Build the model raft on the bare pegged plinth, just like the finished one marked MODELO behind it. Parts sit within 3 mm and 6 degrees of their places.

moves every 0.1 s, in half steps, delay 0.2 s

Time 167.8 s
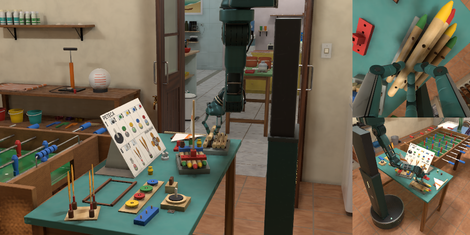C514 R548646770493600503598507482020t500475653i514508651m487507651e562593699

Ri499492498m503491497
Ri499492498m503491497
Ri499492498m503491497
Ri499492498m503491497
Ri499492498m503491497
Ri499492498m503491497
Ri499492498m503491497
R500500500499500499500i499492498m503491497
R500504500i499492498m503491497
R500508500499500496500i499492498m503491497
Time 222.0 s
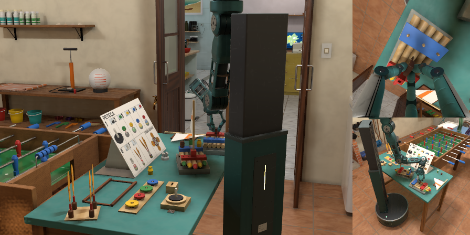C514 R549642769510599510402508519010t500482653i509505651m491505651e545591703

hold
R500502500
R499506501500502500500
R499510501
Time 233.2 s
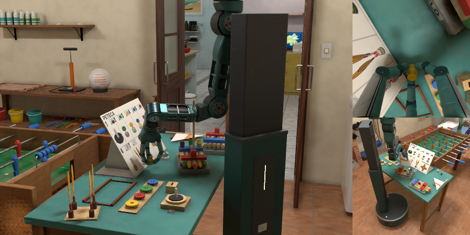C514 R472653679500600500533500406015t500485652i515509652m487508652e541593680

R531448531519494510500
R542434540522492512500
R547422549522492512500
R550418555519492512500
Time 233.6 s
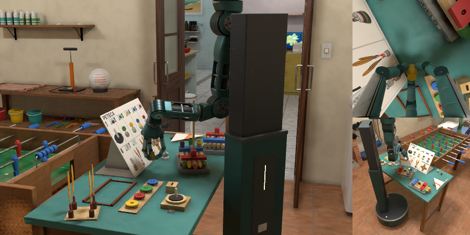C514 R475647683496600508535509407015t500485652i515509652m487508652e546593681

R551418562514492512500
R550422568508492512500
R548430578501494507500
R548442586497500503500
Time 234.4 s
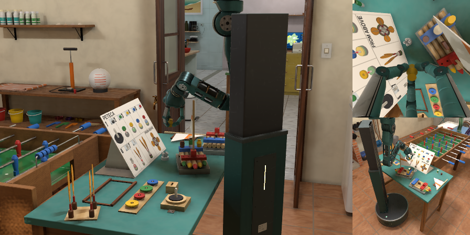C514 R494618712484597518538524411015t500485652i515509652m487508652e571591681

R573518585491532481500
R578530578490532482500
R578542572489532485500
R577550568489532488500
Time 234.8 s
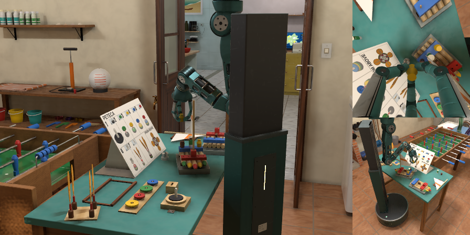C514 R508618731498599515522515404015t500485652i515509652m487508652e564592675

R575560562490530495500
R572566562493528501500
R566566556495526507500
R560560548498522510500
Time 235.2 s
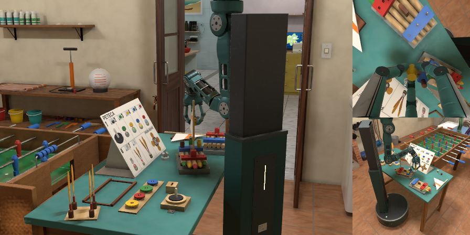C514 R524628745508600506501506400015t500485652i515509652m487508652e557593674

R545548535500518508500
R531536523501514507500
R516520512501508504500
hold
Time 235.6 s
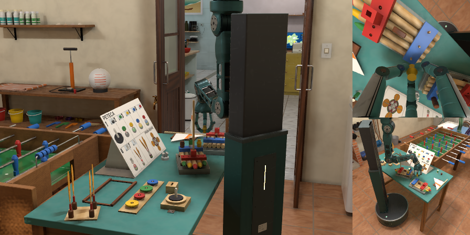C514 R536640755502600501485502401015t500485652i515509652m487508652e553593675

hold
hold
hold
hold
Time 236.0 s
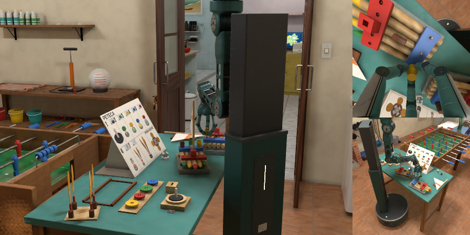C514 R538642757500600502481502402015t500485652i515509652m487508652e553593676

hold
R500502497
R499506496501500501500
R500510497
R500512497501500501500
R501510499
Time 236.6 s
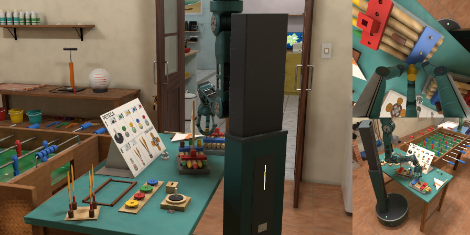C514 R538642757500600502481502402015t500485652i515509652m487508652e553593675

R501510499
R500512500
R499512501
R500508500
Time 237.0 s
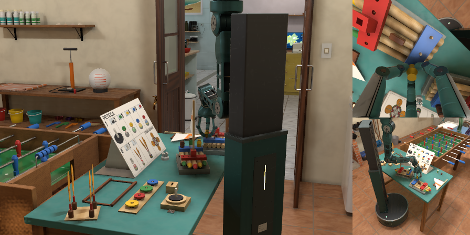C514 R538645756499600503481503402015t500485652i515509652m487508652e553593674

hold
hold
Rt500504498i495497498m506497497
Rt500501500i500500501m501500500
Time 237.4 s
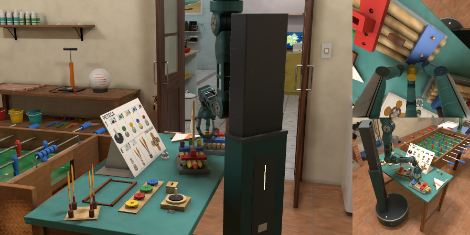C514 R538646756499600503481503402016t500485652i516509652m486508652e553593674

Rt500499500i501501500m499500500
Rt500498500i501501500m499501500
Rt500498499i502501499m498501499
Rt500497500i502501500m498501500
Rt500492500i506504500m493504500
Rm494503500
Ri503502500m495503500
hold
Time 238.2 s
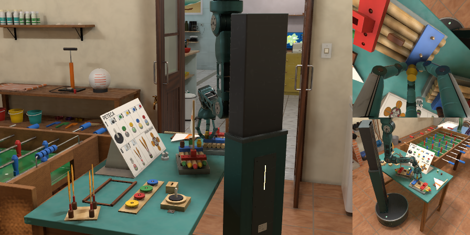C514 R538647756499600503481503402027t500478652i520511652m481511652e553593674

hold
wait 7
R500490500
R500472500
R494450505
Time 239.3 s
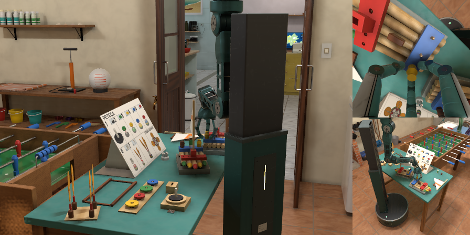C514 R538647756499600503481503402034t500475652i522513652m478513652e553593674

R484430515500498500500
R463430531499494501500
R439442549497492500500
R423456564497490500500
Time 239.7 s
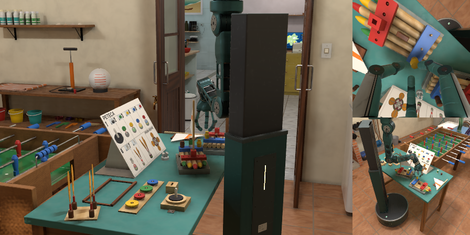C514 R536635758499600503482503402034t500475652i522513652m478513652e553593676

R417460569499490499500
R417462566500490500500
R416460565499490501500
R419460565499490501500
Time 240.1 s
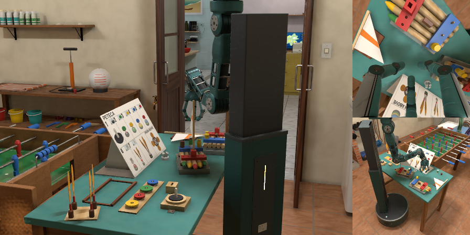C514 R520626771500600502489502401034t500475652i522513652m478513652e546593694

R420460567500490500500
R419460568500490500500
R419460568500490500500
R419460565500490500500
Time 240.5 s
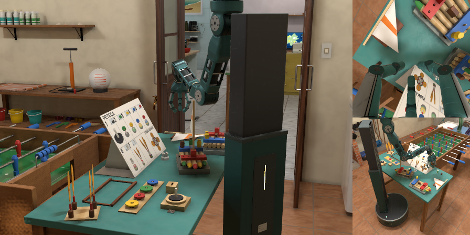C514 R502617784500600501496501400034t500475652i522513652m478513652e534587712

R419460565500490500500
R419460565500490503500
R419460568500490503500
R420460564501490501500
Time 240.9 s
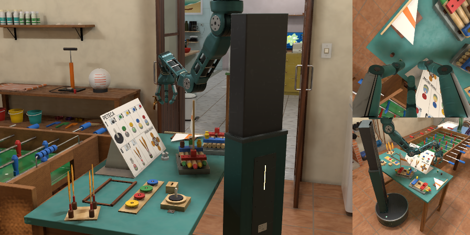C514 R485609798501600500504500400034t500475652i522513652m478513652e521575727

R426464558501490501500
R441470548501492501500
R457478536501494501500
R475488523
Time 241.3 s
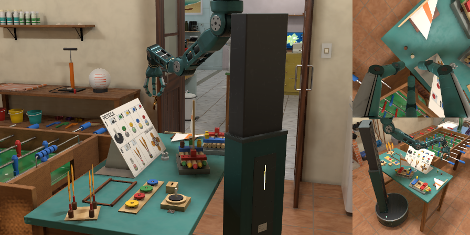C514 R469602810500600499511499401034t500475652i522513652m478513652e510557739

R488494511
hold
R500500500500500500500
hold
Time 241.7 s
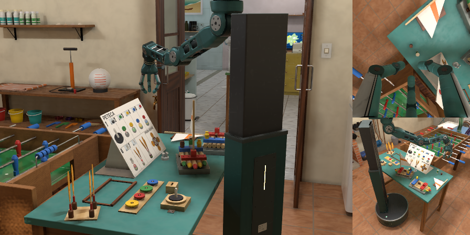C514 R464599814500600500513500401034t500475652i522513652m478513652e505546744

hold
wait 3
R503500500
hold
hold
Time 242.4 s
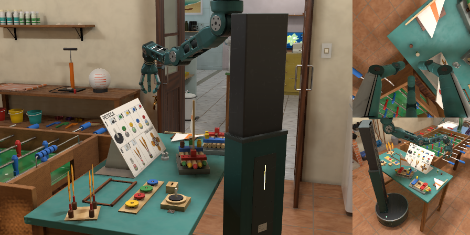C514 R464599814500600500513500401034t500475652i522513652m478513652e505546744

hold
R500502500
R500510500e500510500
R500520500e500522500
R500532500e500534500
R500540500e500542500
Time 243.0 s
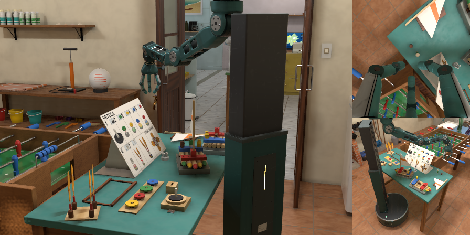C514 R464600814500600500513500401034t500475652i522513652m478513652e505547744

R500550500e500546500
R500556500e500546500
R500552500e500544500
R500544500e500544500
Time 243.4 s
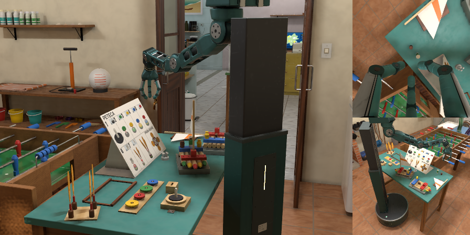C514 R464608814500600499513499401034t500475652i522513652m478513652e506555744

R500542500e500544500
R500542500e500544500
R500544500e500544500
R500544500e500544500
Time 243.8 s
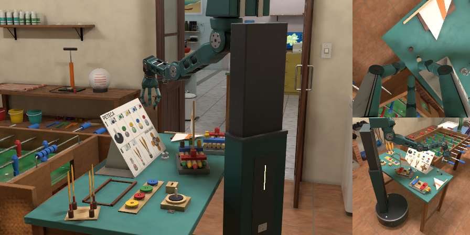C514 R464619814500600499513500401034t500475652i522513652m478513652e506564744

R500542500e500544500
R500542500e500544500
R500544500e500544500
R500544500e500544500
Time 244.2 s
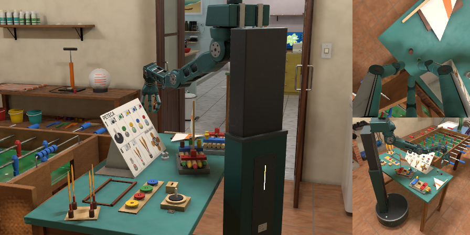C514 R464628814500600499513499401034t500475652i522513652m478513652e506574744

R500542500e500544500
R500544500e500544500
R500544500e500544500
R500544500e500544500
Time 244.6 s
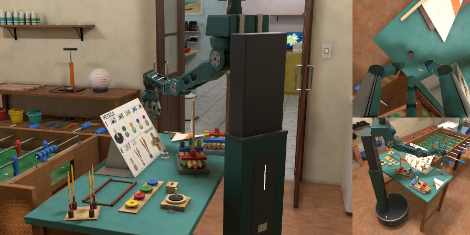C514 R464637814500600499513500401034t500475652i522513652m478513652e506583744

R500542500e500544500
R500542500e500544500
R500538500e500544500
R500530500e500542500
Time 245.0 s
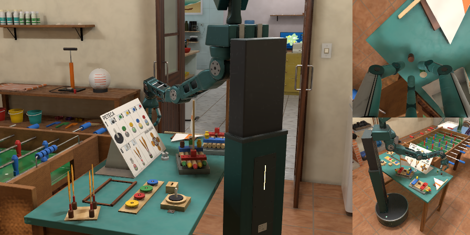C514 R464646814500600499513500401034t500475652i522513652m478513652e506592744

R500518500e500526500
hold
hold
hold
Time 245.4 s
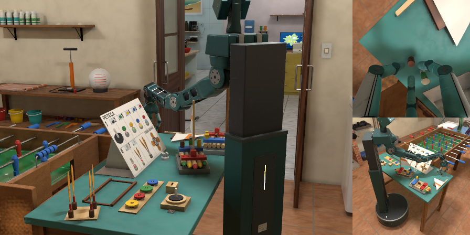C514 R464653814500600499512499401034t500475652i522513652m478513652e505600744

hold
hold
hold
hold
R500518500t500501500i499500500m502499500
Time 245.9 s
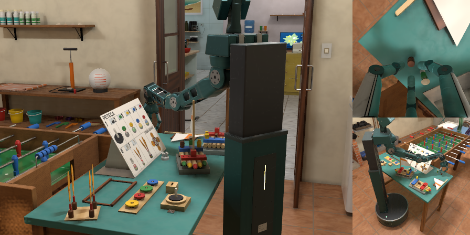C514 R464653814500600500512500401034t500475652i522513652m478513652e505600744

R500534500501500499500t500505499i495497499m506497498
R500542500t500501500i499500500m501499500
R497538500t500499501i500500501
R500532500t500497501i502501501
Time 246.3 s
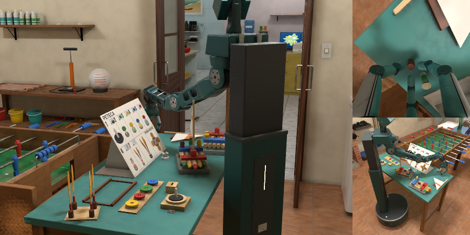C514 R464657814500600500513500401028t500478652i520511651m481511651e505600744

R500526500m498501501
R501518499
hold
hold
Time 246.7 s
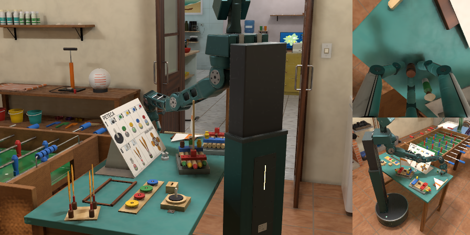C514 R464664814501600500513500401032t500475653i521512652m479512652e505600744

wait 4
Rt500506500i496498500m505497500
hold
Rt500506500i496498500
Rt500506500i496498500m505497500
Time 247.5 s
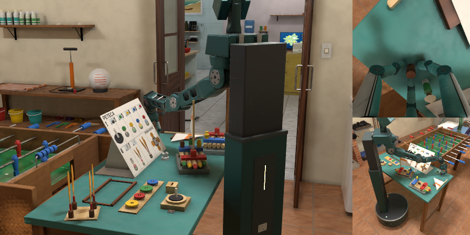C514 R464664814500600500513500401031t500476653i521512652m479512653e505600744

Rt500506500i496498500m505497500
Rt500506500i496498500m505497500
Rt500502499i498499499m503498499
Rt500505497i494496497m507496496
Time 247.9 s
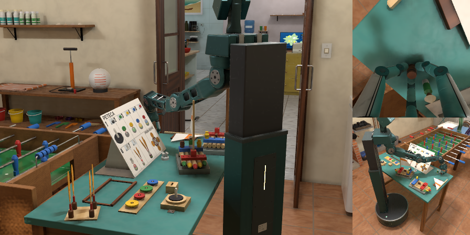C514 R464664814500600500513500401018t500484653i516509653m485509653e505600744

Rt500508495i490494494m511494493
Rt500509495i488493494m512493493
Ri489494494
hold
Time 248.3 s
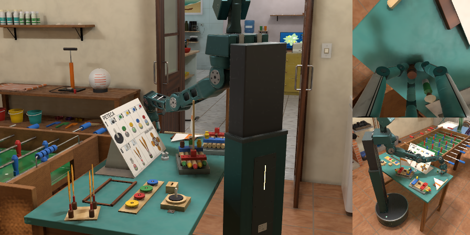C514 R464664814500600500513500401016t500485653i515509652m486508653e505600744

hold
R500496500
R500486500e500486500
R500470500e500470500
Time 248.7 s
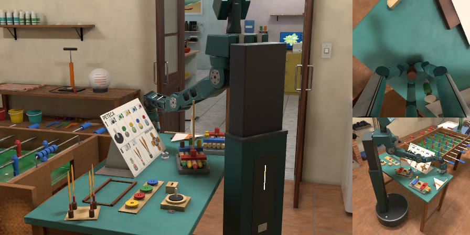C514 R464664814500600500513500401015t500485652i515509652m486508652e505600744

R500454500e500460500
R500446500e501460499
R500452500e501460499
R500460500e500460500
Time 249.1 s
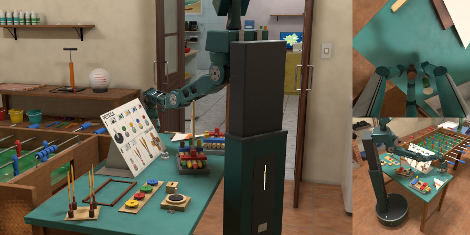C514 R464658814500600500512500401015t500485652i515509652m486508652e505595744

R500462500e500460500
R500462500e500462500
R500462500e501462499
R500462500e501462499
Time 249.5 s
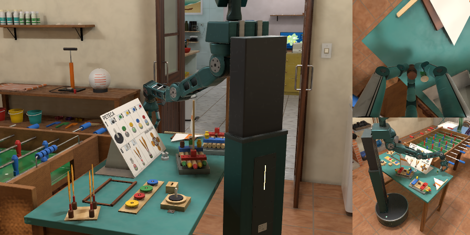C514 R464649814500600500512500401015t500485652i515509652m486508652e505587744

R500462500e500462500
R500462500e500462500
R500470500e500462500
R500482500e500466500
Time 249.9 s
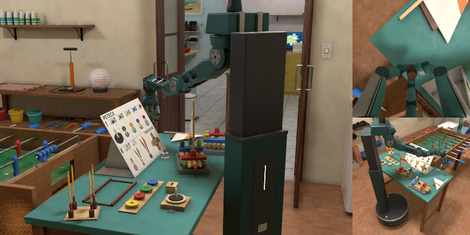C514 R464641814500600500513500401015t500485652i515509652m486508652e505579744

Re501482499
hold
hold
hold
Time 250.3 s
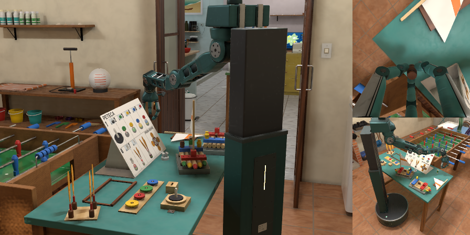C514 R464637814500600500513500401015t500485652i515509652m486508652e505573744

R517500495500504500500
R539500489500508500500
R562502482500512500500
R576500474500516500500
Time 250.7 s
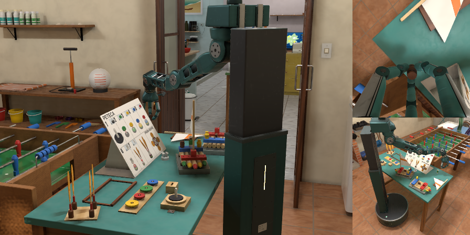C514 R465637814500600500512500401015t500485652i515509652m486508652e506575743

R591502469500520500500
R598502465500520500500
R601502463499522499500
R601502460499522499500
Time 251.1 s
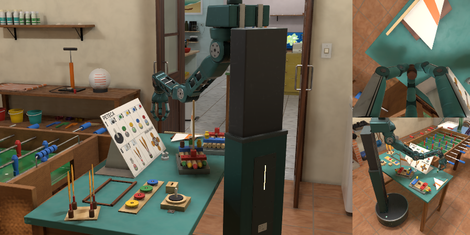C514 R480637810500600501500501400015t500485652i515509652m486508652e516591737

R600504458499522499500
R599504454499524499500
R595502450499524499500
R593502445499522499500
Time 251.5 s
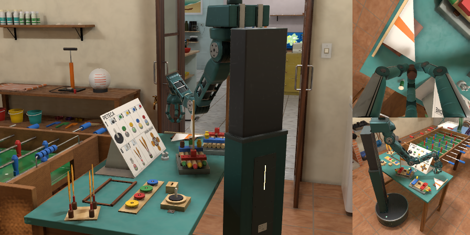C514 R501638802500600501485501401015t500485652i515509652m486508652e527603728

R589504441499522499500
R585504436499524499500
R583502431499524499500
R580502428499522499500
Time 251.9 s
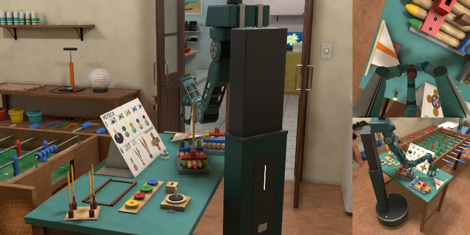C514 R521638791500600501469501405015t500485652i515509652m486508652e537611719

R576502426499522499500
R573504423497522497500
R571502420497522497500
R567502419497522500500
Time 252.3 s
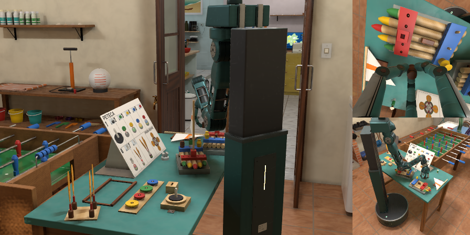C514 R538638776500600501454501411015t500485652i515509652m486508652e544616706

R562502423499520499500
R553506433499518499500
R536514454499512499500
R520522474
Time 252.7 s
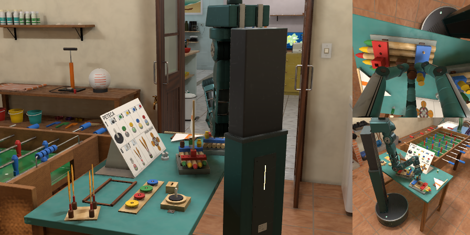C514 R553639760501600501440501420015t500485652i515509652m486508652e549619692

R508516490499502499500
hold
hold
hold
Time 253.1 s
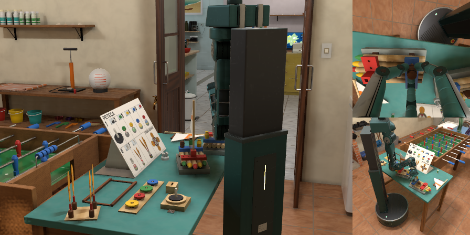C514 R558642753501600500436501423015t500485652i515509652m486508652e551620684

hold
R500500500
Rt500507497i489495495m512494493
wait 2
R500502500
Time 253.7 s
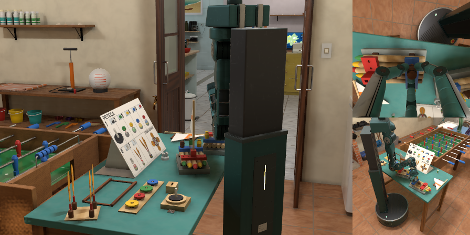C514 R558642753502600500436501423015t500485652i515509652m486508652e551620684

R500506500
R500510500
R500512500
R500512500
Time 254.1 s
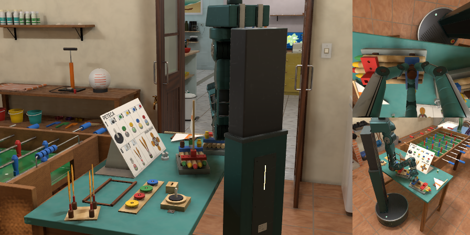C514 R558643753501600500436501423015t500485652i515509652m486508652e551620684

R500512500
R500510500
R500510500
R500508500
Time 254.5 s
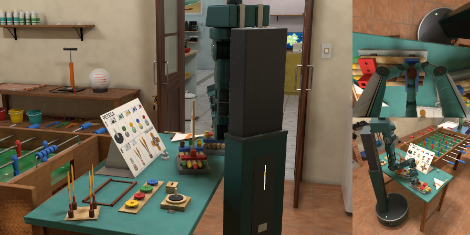C514 R558645753502600500436501423015t500485652i515509652m486508652e551620682

hold
hold
R500502500t500505498i492496496m509496496
Rt500502499i497499499m503498499
